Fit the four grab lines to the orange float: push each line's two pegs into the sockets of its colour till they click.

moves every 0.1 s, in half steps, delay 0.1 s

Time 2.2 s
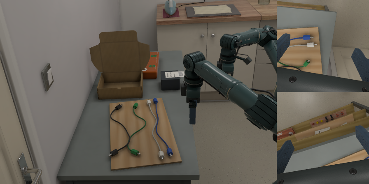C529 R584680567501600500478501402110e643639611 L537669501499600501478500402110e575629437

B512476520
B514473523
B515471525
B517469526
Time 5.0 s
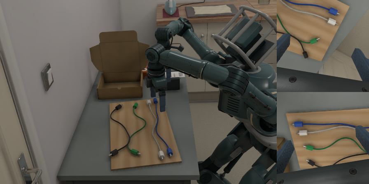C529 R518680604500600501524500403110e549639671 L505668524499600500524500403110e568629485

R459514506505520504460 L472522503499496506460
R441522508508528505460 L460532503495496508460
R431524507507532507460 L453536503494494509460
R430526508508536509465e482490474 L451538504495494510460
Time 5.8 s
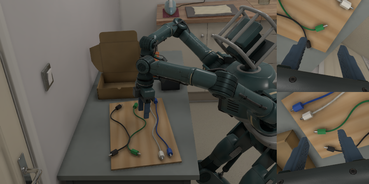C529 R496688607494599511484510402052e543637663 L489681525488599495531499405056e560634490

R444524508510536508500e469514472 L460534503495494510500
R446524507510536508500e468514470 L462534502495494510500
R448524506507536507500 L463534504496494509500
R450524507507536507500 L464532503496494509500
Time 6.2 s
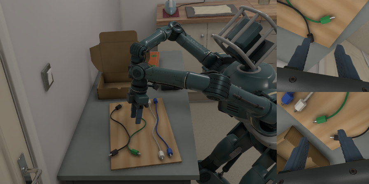C529 R482694609493598521454515413052e536639656 L479689526481598490536497407044e556638494

R453524508508536509500e473514467 L466532502496494512500
R456522506508534509500e471522471 L468532501496494512500
R459522506508534509500 L471530502495494510500
R461522505508536509500 L472528503495494510500
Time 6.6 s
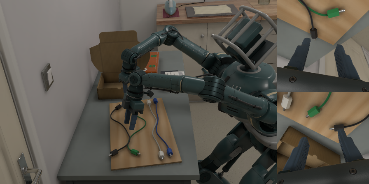C529 R473699610494596528434517427052e530642648 L473695527474596486540497408044e553642498

R464524506510536508500 L475530501496492509500
R466524506510536508500 L474528500496494509500
R469522507507536507500 L477528500495494510500
R473522505507536507500 L479526501495494510500
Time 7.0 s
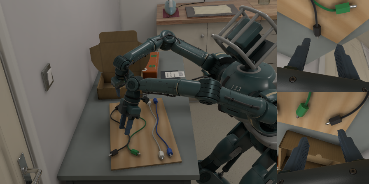C529 R465704612496593536415516449052e525645640 L467702527469593482544497410044e550646501

R474522504508534509500 L480526503495494510500
R477522505508534509500e479532470 L481528500496494512500e489516502
R480522505510536508500 L483526499496494512500
R482522504510536508500 L486524499496494509500
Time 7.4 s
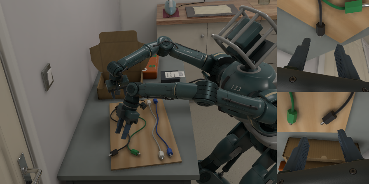C529 R459710613502591542403513478052e520651633 L462708527461589476549498413044e548649503

R484520505507536507500 L487524501496494509500
R487520506507536507500 L488522500495494510500e492518502
R489520505508536509500 L490522499495494510500e493518500
R492520502510536508500 L491522496496494509500e494514501
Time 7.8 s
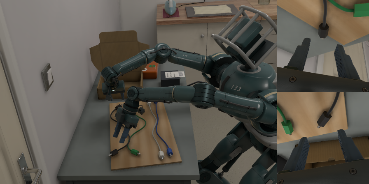C529 R456714614509588546400507506052e517657625 L459713527456585471554498416044e547652505

R495520503509534506500 L493520497496494509500e494512501
R497518502506528506500 L496518498496494509500e496510500
R498514501506522506500 L497514499497496507500e497510499
R501506502504514502500 L498506501498498504500e497508499
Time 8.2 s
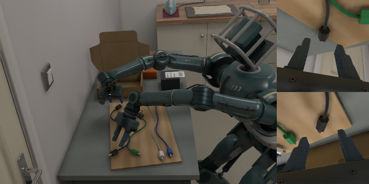C529 R455718615516586548405501530052e515663618 L458718526452581466557500418044e545655505

R500502500501504502500
hold
hold
R504522514 L488516488
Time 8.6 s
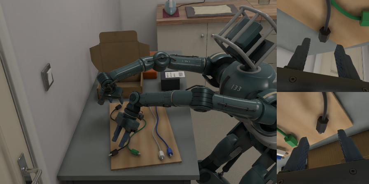C529 R455719615517586549406500533052e515665617 L458718527451580466558500418044e545656505

R508542525 L478532479e488540491
R507548524 L480540482e488544491
R506540513e495520522 L487536489
R501528506e497522514 L492526495
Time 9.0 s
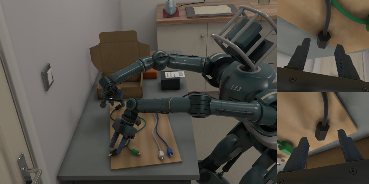C529 R456727619517586549406500533052e515665623 L454725523452580466558500418044e543663504

R501518502 L497518499
R500508500 L500508500
hold
hold
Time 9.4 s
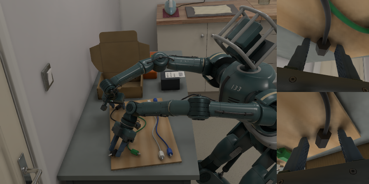C529 R457730619517586549406500533052e514669624 L453728523451580466558500418044e543665504

R500500500500500500460 L502500499500500500460
R500500500500502500460 L502500499500500500460
R500500500500502500460 L499500498500500500460
R500500500500500500460
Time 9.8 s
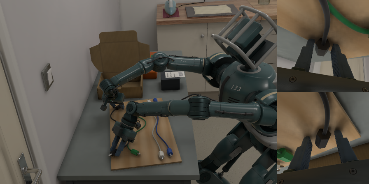C529 R457730619517586549406499534037e514669624 L454728523451580466558500418027e543665504

hold
hold
R500496500 L501498502
R503480498497502502500 L503482501504496502500
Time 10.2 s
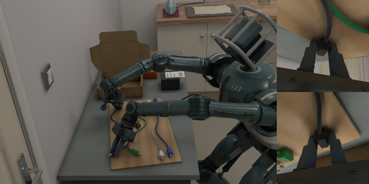C529 R457730619517586549406499534021e514669624 L453728523451580466558500418022e543665504

R509462495493502504500 L509462499509490504500
R518450491491506508500 L519448500517482508500
R528450485488508512500 L527448502522476512500
R536452483485508514500 L535450500522474512500
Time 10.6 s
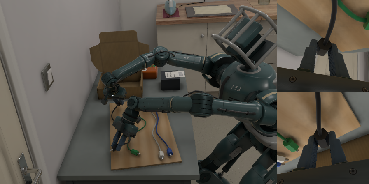C529 R459722618514589544407497537021e516663629 L456720523451581468565510425022e544660501

R541454479485508514500 L542454500523474511500
R546456476485510514500 L548458501523472511500
R550460474484510512500 L552460501523472511500
R555460471484508512500 L558462499524474513500
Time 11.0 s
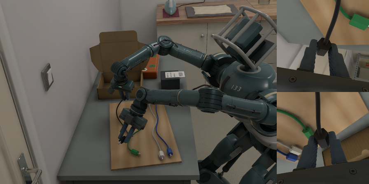C529 R468712613506594533410491543021e521653642 L466710523449582472577528443022e550650492

R560462468485508514500 L563462499524474513500
R566462466485508514500 L568462500523472511500e542454465
R571462466484508512500 L571462501523472511500e546454467
R576462463484508512500 L578464501522472512500
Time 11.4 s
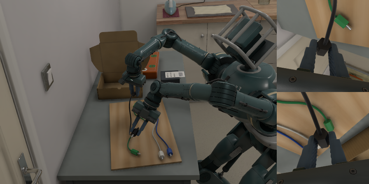C529 R482703606497598521414487550021e529647653 L480702523446581476582545465022e558640483

R578464459486510511500e533476527 L582466499523474511500
R583464456486510511500e533472520 L587464501523474511500
R587464454487508513500 L592464500523472511500
R589464455487508513500 L594466501522472512500
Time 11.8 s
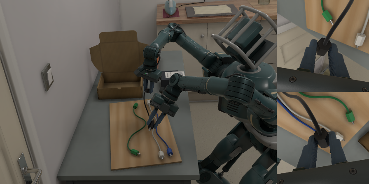C529 R499695597488599511419484557021e536642659 L499694523443579479582557491022e570632475

R591466454486508511500 L594468501522474512500
R591468454486508511500 L594470501521476511500e564474475
R589470455487508510500 L593470499520478509500e565476479
R576474460489506509500 L580476500517480508500e554482481
